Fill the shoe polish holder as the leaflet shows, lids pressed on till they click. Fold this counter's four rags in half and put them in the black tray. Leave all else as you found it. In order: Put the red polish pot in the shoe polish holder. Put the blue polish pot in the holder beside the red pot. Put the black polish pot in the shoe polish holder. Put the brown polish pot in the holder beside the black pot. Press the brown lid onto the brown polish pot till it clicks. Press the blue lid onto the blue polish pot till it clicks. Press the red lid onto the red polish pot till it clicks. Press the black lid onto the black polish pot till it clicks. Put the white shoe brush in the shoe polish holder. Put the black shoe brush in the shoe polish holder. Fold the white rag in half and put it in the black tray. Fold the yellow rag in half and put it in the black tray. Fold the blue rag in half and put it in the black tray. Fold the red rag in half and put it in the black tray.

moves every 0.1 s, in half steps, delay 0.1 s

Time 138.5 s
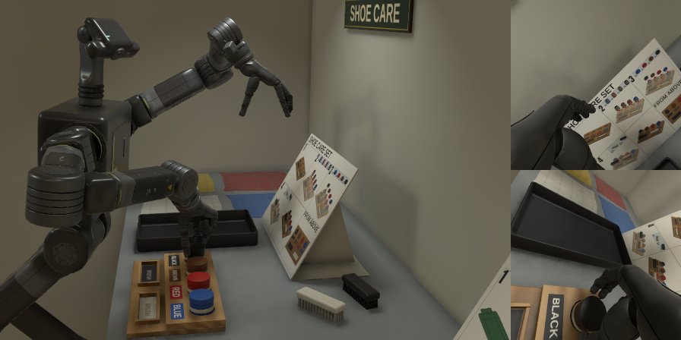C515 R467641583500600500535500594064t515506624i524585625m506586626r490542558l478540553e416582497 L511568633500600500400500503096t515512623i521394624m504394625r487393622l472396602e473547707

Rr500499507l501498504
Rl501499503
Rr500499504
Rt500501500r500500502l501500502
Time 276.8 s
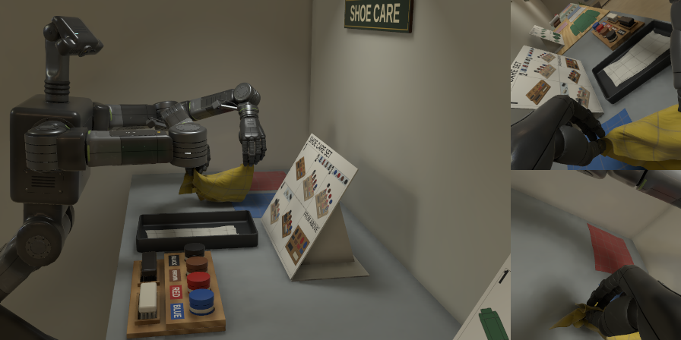C515 R454627707502600503540497592000t515541624i521556625m504555625r487550621l472552610e462584606 L498617703500600498486502599002t515460624i521445625m504443626r488449622l472447609e429590753

R480474470500484500500t500501500 L485454488
R478478466500482500500 L482460482
R477482465500482500500 L480462479e499480503
R476486463500482500500t500501500 L478468475
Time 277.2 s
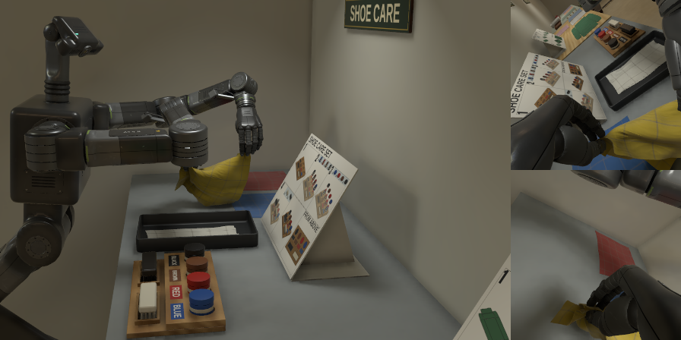C515 R450622702501600503529497596000t515540624i521556626m504555625r487550621l472552610e463582601 L495608701500600498486502599002t515460624i521445625m504443626r488449622l472447609e429587753

R475490461500482500500m500499500 L475474470
R474490459498482501500l501499500 L474478466
R476490458498482501500 L472480463
R474490459500482500500m500499500r500499500 L471482461
